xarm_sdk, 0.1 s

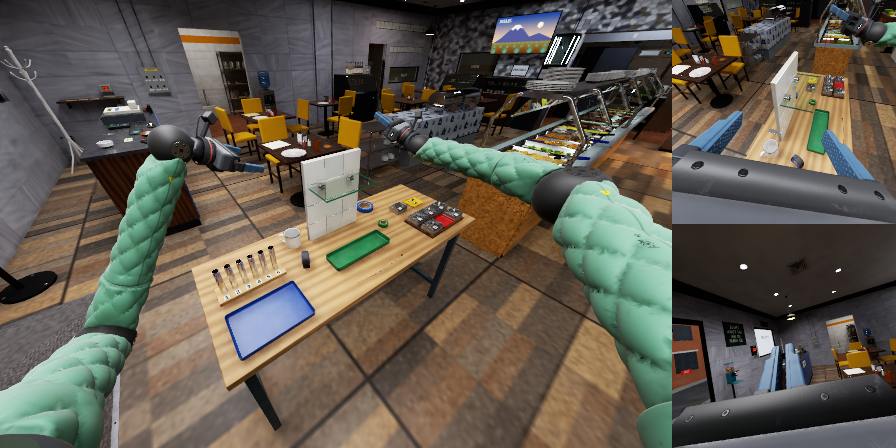R 1151 -7 616, 45 79 42, 87 -50 0, 7. L 781 384 550, 82 -38 -43, -51 -83 -24, 110. Head 9 36. Camera 154 16 799, 80 12 -59, 15 -99 0
right.set_servo_cartesian([1151.3, -7.5, 616.3, 0.1, -65.2, -120.1])
right.set_gripper_position(52)
left.set_servo_cartesian([781.0, 384.4, 549.5, -150.9, -60.4, -57.4])
left.set_gripper_position(850)
head.move(8.5, 35.7)

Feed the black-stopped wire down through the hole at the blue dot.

right.set_servo_cartesian([1151.5, -6.2, 607.9, 0.0, -65.3, -120.1])
right.set_gripper_position(0)
left.set_servo_cartesian([781.3, 384.3, 549.4, -151.0, -60.3, -57.4])
